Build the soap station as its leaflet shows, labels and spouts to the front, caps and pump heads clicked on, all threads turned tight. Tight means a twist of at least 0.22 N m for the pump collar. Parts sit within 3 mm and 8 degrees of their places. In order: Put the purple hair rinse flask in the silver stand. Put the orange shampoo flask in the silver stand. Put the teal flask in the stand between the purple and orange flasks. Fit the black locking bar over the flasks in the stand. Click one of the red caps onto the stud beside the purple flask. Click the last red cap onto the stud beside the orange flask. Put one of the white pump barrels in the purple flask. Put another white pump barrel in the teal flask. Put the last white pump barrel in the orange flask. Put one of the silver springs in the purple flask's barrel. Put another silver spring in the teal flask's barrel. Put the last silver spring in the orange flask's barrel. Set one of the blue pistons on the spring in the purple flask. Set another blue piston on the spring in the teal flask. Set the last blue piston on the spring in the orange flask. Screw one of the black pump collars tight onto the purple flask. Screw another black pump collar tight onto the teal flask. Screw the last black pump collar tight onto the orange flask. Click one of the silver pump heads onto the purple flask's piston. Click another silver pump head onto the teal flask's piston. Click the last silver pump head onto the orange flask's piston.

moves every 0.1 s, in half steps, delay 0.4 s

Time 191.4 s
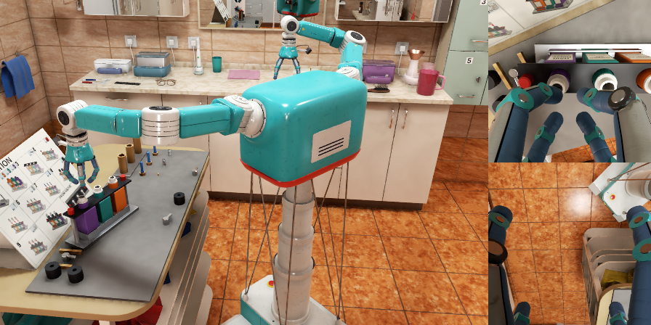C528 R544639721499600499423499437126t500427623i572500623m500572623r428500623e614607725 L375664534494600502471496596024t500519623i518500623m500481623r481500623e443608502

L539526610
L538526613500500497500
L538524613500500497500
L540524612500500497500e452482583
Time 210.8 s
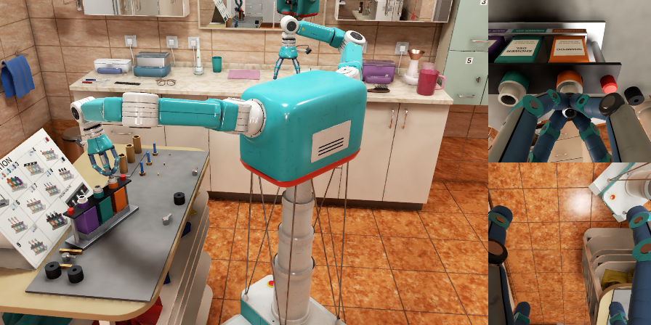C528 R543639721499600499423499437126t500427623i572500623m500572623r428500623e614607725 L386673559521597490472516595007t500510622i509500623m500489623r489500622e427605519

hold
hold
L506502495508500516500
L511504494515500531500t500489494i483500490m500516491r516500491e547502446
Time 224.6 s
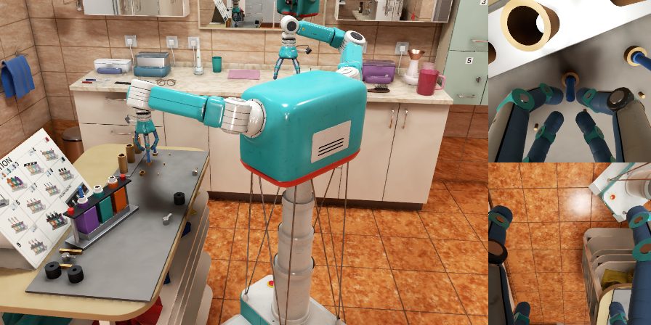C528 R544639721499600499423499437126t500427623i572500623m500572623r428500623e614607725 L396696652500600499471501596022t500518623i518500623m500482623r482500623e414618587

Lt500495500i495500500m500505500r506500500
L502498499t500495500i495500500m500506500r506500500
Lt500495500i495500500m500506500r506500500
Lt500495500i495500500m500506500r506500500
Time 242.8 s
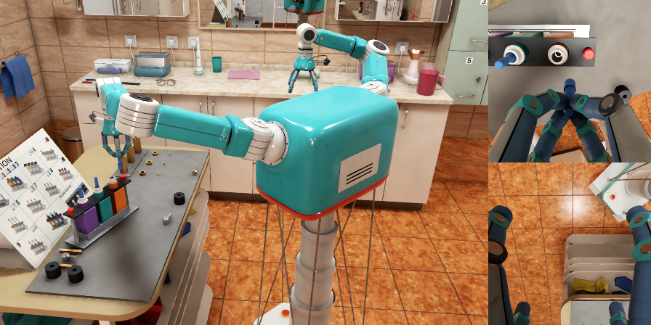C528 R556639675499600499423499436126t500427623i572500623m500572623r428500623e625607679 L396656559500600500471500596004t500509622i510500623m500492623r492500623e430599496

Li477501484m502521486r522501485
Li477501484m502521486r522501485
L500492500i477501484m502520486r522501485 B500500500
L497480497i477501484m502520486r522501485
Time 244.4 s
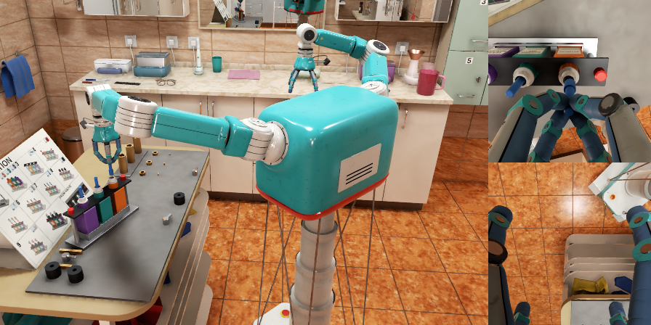C528 R556639675499600499423499436126t500427623i572500623m500572623r428500623e625607679 L388662558500600500471500596004t500509622i510500623m500492623r492500623e428602499

L500506497t501486491i477501484m502521486r522501485
L502506499t501486491i477501484m502521486r522501485
L502510499t501486491i477501484m502521486r522501485
L502512499t501486491i477501484m502521486r522501485
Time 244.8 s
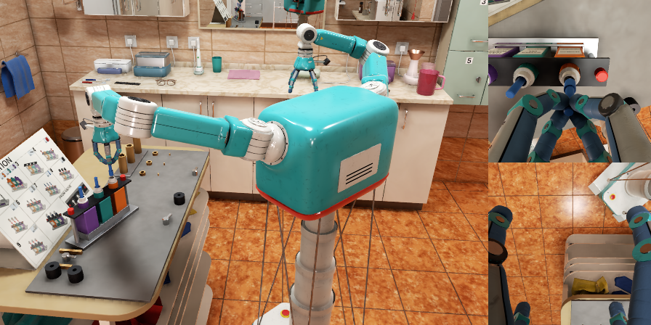C528 R556639675499600499423499436126t500427623i572500623m500572623r428500623e625607679 L388663558500600500471500596004t500509622i510500623m500492623r492500623e428602499

Lt501486491i477501484m502521486r522501485
Lt501486491i477501484m502521486r522501485
Lt501486491i477501484m503521486r522501485
Lt501486491i477501484m503521486r522501485
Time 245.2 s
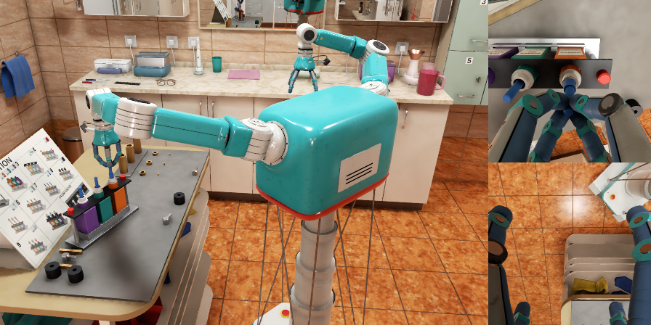C528 R555639675499600499423499436126t500427623i572500623m500572623r428500623e625607679 L388665558500600500471500596004t500509622i510500623m500492623r492500623e428602499

L500500497t501487491i477501484m503521486r522501485
L500510497t501487491i477501484m503521486r522501485
L502516499i477501484m503521486r522501485
L500516500t501487492i477501484m503521486r522501485
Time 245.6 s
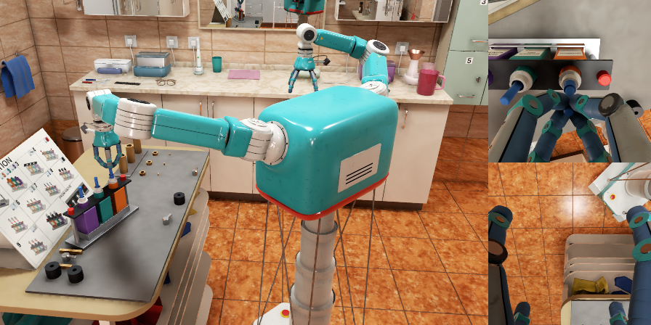C528 R555639675499600499423499436126t500427623i572500623m500572623r428500623e625607679 L388666558500600500471500596004t500509622i510500623m500492623r492500623e428603499

L500512500t500491495i484501491m502514492r515501491
Lt500498499i496500498m500504498r504500498
Lt500501500i501500500m500499500r499500500
Lt500502500i502500500m500498500r498500500
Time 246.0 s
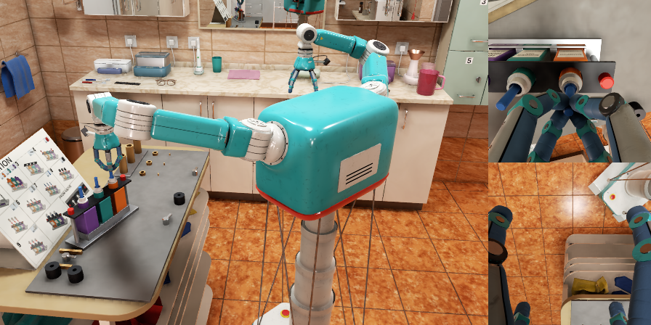C528 R555639675499600499423499436126t500427623i572500623m500572623r428500623e625607679 L388668558500600500471500596004t500509622i510500623m500492623r492500623e428603499

Lt500503500i503500500m500497500r497500500
Lt500505500i505500500m500493500r493500500
Lt500506500i506500499r492500499
Lt500504501i504500500
Lm500497500
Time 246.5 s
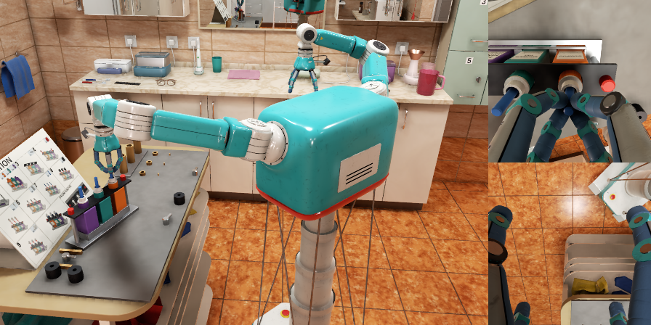C528 R556639675499600499423499436126t500427623i572500623m500572623r428500623e625607679 L388670558500600500471500596008t500511622i512500623m500490624r490500624e428604499

hold
L502492499r500500501
L502478499
L502458499
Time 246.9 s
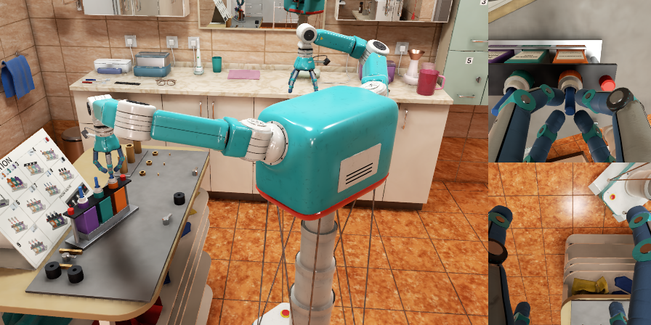C528 R555639675499600499423499436126t500427623i572500623m500572623r428500623e625607679 L388670558500600500471500596020t500517623i517500623m500484623r484500623e428604499

L500432497
L499424483500492500500t500506500i506500500m500495500r495500500
L496452444500468500500t500514500i514500500m500486500r486500500
L488490406500446500500t500514500i514500500m500486500r486500500
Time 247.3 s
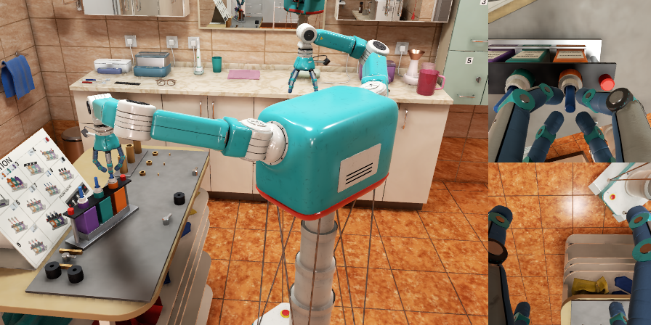C528 R555639675499600499423499436126t500427623i572500623m500572623r428500623e625607679 L388668558500600500471500596022t500517623i517500623m500482623r482500623e428603499

L484518386500436500500
L486532385500434500500
L487536386500434500500
L484534386500434500500
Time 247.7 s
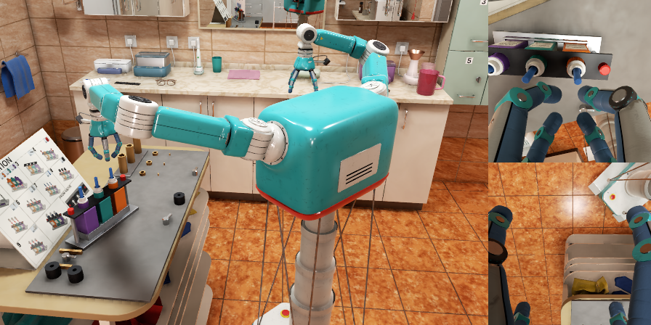C528 R556639676499600499423499436126t500427623i572500623m500572623r428500623e625607679 L387656553500600500461500592031t500523623i522500623m500478623r478500624e430601495

L485536383500434500500
L486536385498436501500
L486534385498434501500
L486534388500434500500
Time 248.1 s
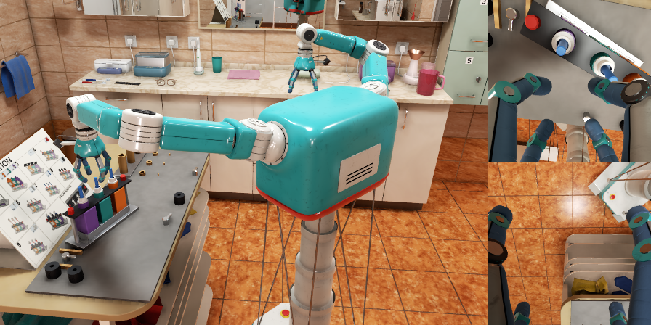C528 R556639675499600499423499436126t500427623i572500623m500572623r428500623e625607679 L384662528500600500422500562051t500532623i532500623m500468623r468500624e436603479

L486536388500436500500
L486546395498442501500
L492570427498458501500
L496592457498476501500
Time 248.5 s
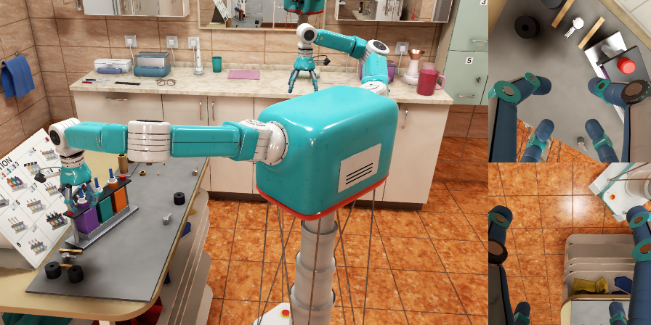C528 R556639675499600499423499436126t500427623i572500623m500572623r428500623e625607679 L381670503500600500401500517051t500532623i532500623m500468623r468500624e443604469

L498596481
L499584496501498502500
L500562500
L503540500
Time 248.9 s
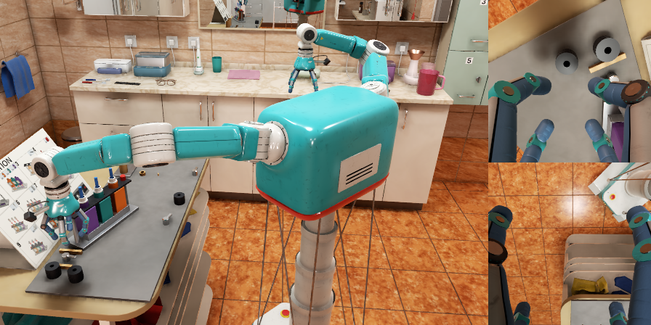C528 R556639675499600499423499436126t500427623i572500623m500572623r428500623e626607679 L378682482500600500403500475051t500532623i532500623m500468623r468500624e444605467

L503516500
hold
hold
hold
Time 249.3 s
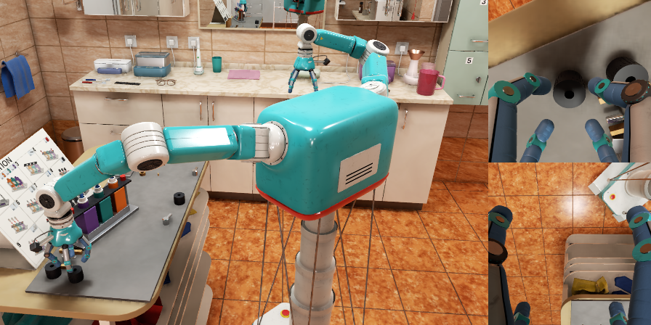C528 R555639675499600499423499436126t500427623i572500623m500572623r428500623e626607679 L377700480500600500404500470051t500532623i532500623m500468623r468500624e438609472

L501506502
L504516505
L503522503
L503522500t500495500i496500500m500505500r505500500
L502514499i495500500r506500500
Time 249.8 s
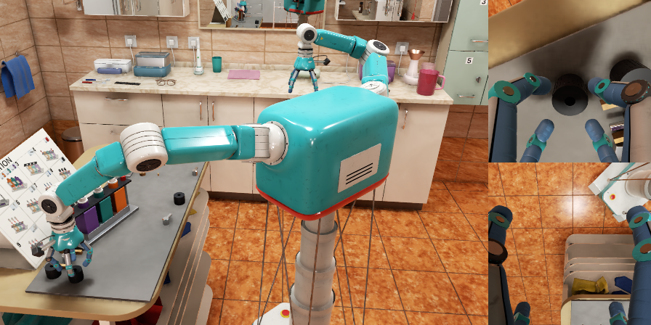C528 R556639675499600499423499436126t500427623i572500623m500572623r428500623e626607679 L378703480500600500404500471051t500532623i532500623m500468623r468500624e438610473

L500504500t500494500i495500500m500506500r506500500
Lt500494500i495500500m500506500r506500500
Lt500494500i495500500m500506500r506500500
L502498499t500494500i495500500m500506500r506500500
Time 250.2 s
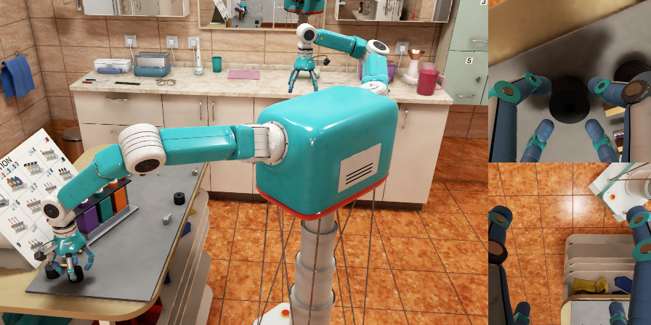C528 R555639675499600499423499436126t500427623i572500623m500572623r428500623e625607679 L378707481500600500404500471050t500531623i532500623m500468623r469500624e436612474

Lt500499499i499500499m500502499r502500499
Lt500493497i491500497m500510496r510500496
Lt500488494i483500493m500518492r518500492
L502496499t500484493i478500490m500523489r523500489
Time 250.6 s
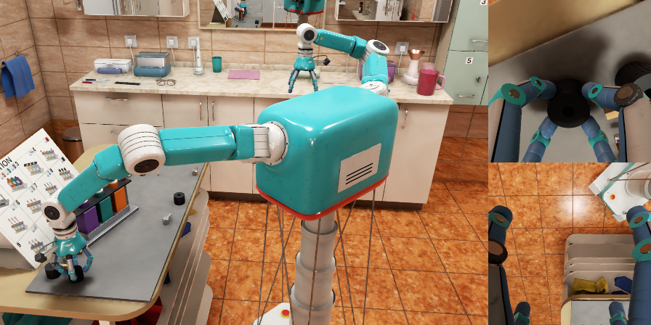C528 R556639675499600499423499436126t500427623i572500623m500572623r428500623e625607679 L378708481500600500404500471036t500524624i526500623m500475624r475500624e436612475

L502480499r522500489
L500462500t500485493
L498438507500494500500
L497416518500484500500
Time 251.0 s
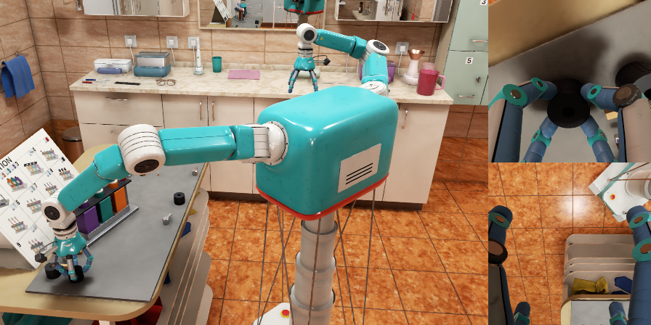C528 R555639675499600499423499436126t500427623i572500623m500572623r428500623e625607679 L378708481500600500404500471034t500523623i525500623m500476623r477500623e436612475

L498402538500464500500
L496400558500446500500
L492408576500430500500
L490418586500420500500
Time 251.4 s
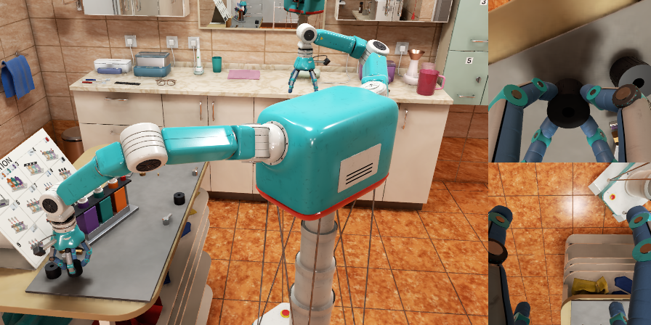C528 R555639675499600499423499436126t500427623i572500623m500572623r428500623e625607679 L378701482500600500405500469033t500523623i524500623m500476623r478500623e438609472

L489422594500414500500
L489422594500412500500
L489424591500414500500e475486549
L491428590501414502500
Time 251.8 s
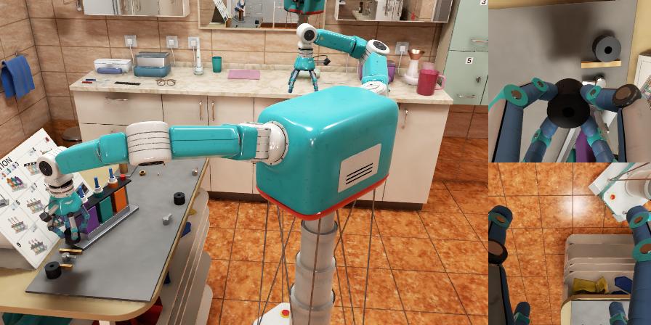C528 R556639675499600499423499436126t500427623i572500623m500572623r428500623e625607679 L377680493500600500423500436033t500523623i524500623m500476623r478500623e441606470

L493442583501422502500
L495470566500436500500
L496500539500462500500
L499522514500486500500
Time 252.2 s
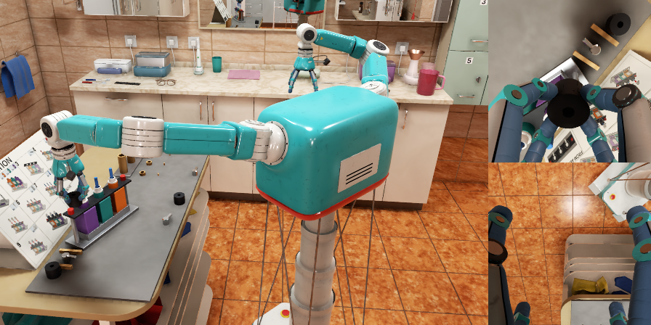C528 R555639675499600499423499436126t500427623i572500623m500572623r428500623e625607679 L374664513500600500477500403033t500523623i524500623m500476623r478500623e436604478

L501520502
hold
L502500499503500500500
hold
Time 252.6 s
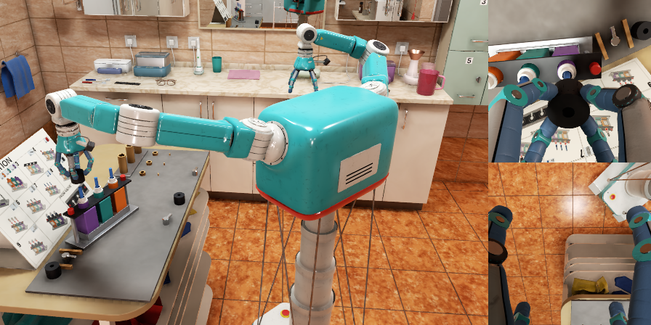C528 R555639675499600499423499436126t500427623i572500623m500572623r428500623e626607679 L372657528500600499522499403033t500523623i524500623m500476623r478500623e432602488

L500498497500500500500
L500498497
L503512497
L503528497
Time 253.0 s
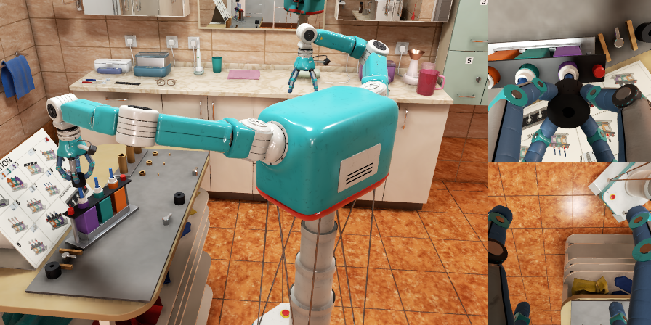C528 R556639675499600499423499436126t500427623i572500623m500572623r428500623e626607679 L373660528500600500524500403033t500523623i524500623m500476623r478500623e432603488

L502534496
L500532497
L500520500
L502512499
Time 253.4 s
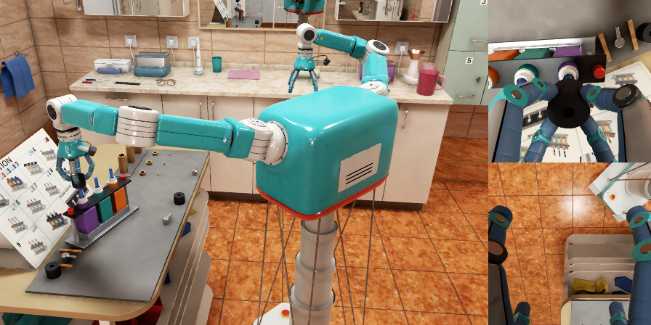C528 R556639675499600499423499436126t500427623i572500623m500572623r428500623e625607679 L373661528500600500524500403033t500523623i524500623m500476623r478500623e432603487

L502512499
L502516499
L502512499
hold
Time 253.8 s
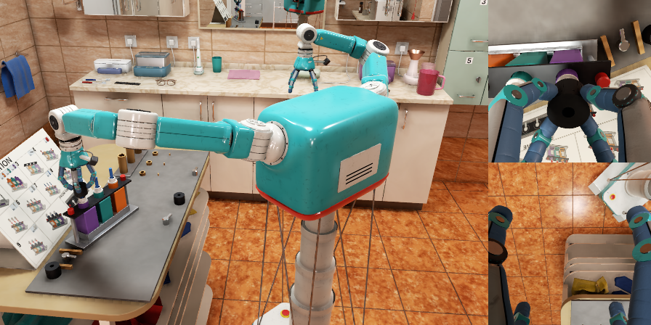C528 R555639675499600499423499436126t500427623i572500623m500572623r428500623e625607679 L373668528500600500524500403033t500523623i524500623m500476623r478500623e431605488

hold
hold
L500502500
L500508500
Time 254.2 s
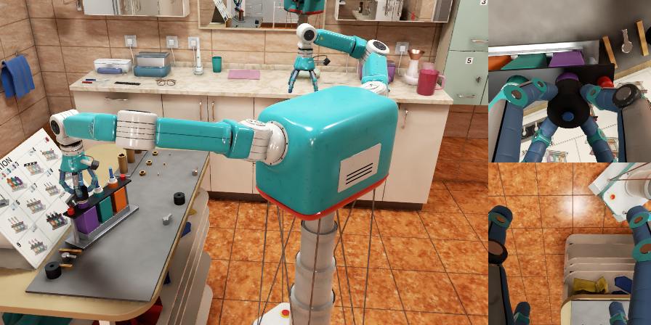C528 R555639675499600499423499436126t500427623i572500623m500572623r428500623e625607679 L373671528500600500524500403033t500523623i524500623m500476623r478500623e431605488

L501510502
L503508500
L502510499
L500512497
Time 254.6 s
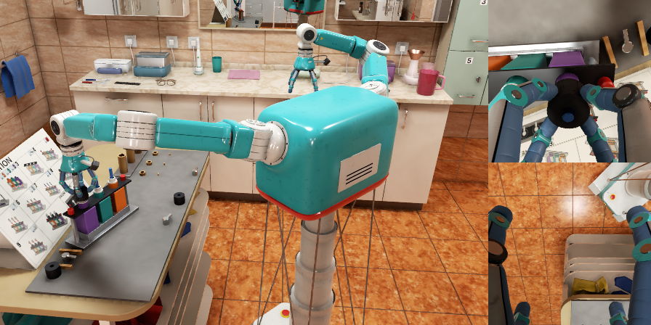C528 R556639675499600499423499436126t500427623i572500623m500572623r428500623e625607679 L373672528500600500524500403033t500523623i524500623m500476623r478500623e431606488

hold
Li479500490m501521490r520500490
Lm501521490
Lm501521490
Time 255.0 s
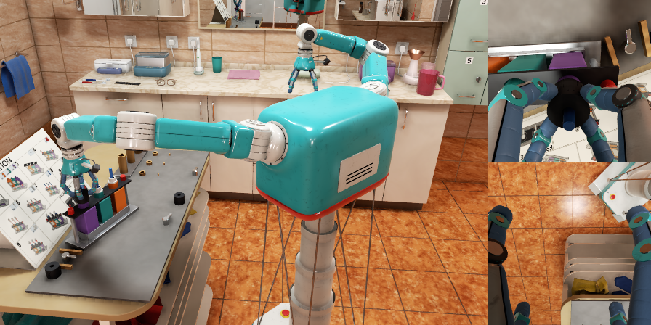C528 R556639675499600499423499436126t500427623i572500623m500572623r428500623e625607679 L373674528500600500524500403033t500523623i524500623m500476623r478500623e431606488

Lm501521490
L502500499m501521490
L502494499m501521490
L500488500m501521490
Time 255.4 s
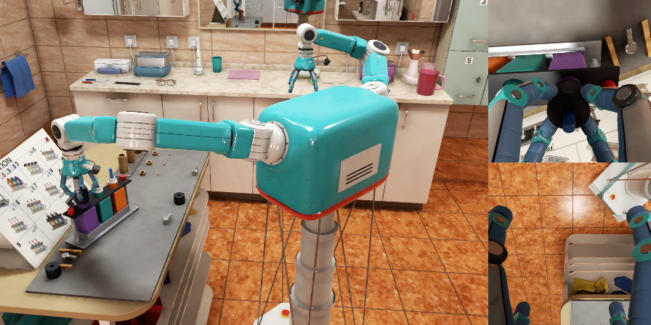C528 R556639675499600499423499436126t500427623i572500623m500572623r428500623e625607679 L373675528500600500524501403033t500523623i524500623m500477623r478500623e431606488

L500486500m502521490
L502488499m502521490
Lm502521490
Lm502521490
